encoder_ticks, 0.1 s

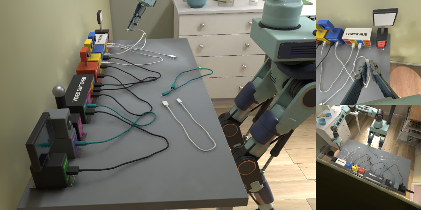R joints 77 72 63 74 -37 46 -49, 604 -367 898, 51 22 -83, 38 -92 -1, 11. Torso joints 360. Base. Camera 516 1093 1313, -2 -86 -51, -100 3 -2
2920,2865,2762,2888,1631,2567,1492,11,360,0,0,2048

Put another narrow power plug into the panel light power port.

2891,2834,2712,2899,1629,2486,1609,0,360,0,0,2048
